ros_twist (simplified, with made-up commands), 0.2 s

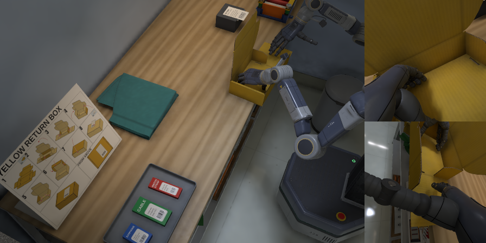R 447 -251 828, -5 -8 -100, 55 83 -9, 96, tips 122 1 31, 25 136 105, 4 154 102, -16 137 105, -33 115 94. L 528 36 819, 2 -30 -95, -99 10 -5, 84, tips 15 4 124, 21 -95 126, 4 -95 125, -13 -96 121, -28 -95 107. Base. Camera 312 1185 2008, 27 -54 -79, -90 -44 -1

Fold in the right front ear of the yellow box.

right_twist: {linear: {x: -0.105, y: -0.104, z: 0.008}, angular: {x: 0.00, y: 0.00, z: 0.07}}
right_gripper: {position: 0.096}
right_thumb: {thumb_x: 0.000, thumb_y: 0.000, thumb_z: 0.000}
right_index: {index_x: 0.000, index_y: 0.000, index_z: 0.000}
right_middle: {middle_x: 0.000, middle_y: 0.000, middle_z: 0.000}
right_ring: {ring_x: 0.000, ring_y: 0.000, ring_z: 0.000}
right_little: {little_x: 0.000, little_y: 0.000, little_z: 0.000}
left_twist: {linear: {x: 0.000, y: 0.000, z: 0.000}, angular: {x: 0.00, y: 0.00, z: 0.00}}
left_gripper: {position: 0.086}
left_thumb: {thumb_x: -0.002, thumb_y: -0.006, thumb_z: 0.000}
left_index: {index_x: 0.000, index_y: 0.000, index_z: 0.000}
left_middle: {middle_x: 0.000, middle_y: 0.000, middle_z: 0.000}
left_ring: {ring_x: 0.000, ring_y: 0.000, ring_z: 0.000}
left_little: {little_x: 0.000, little_y: 0.000, little_z: 0.000}
cmd_vel: {linear: {x: 0.000, y: 0.000}, angular: {z: 0.00}}
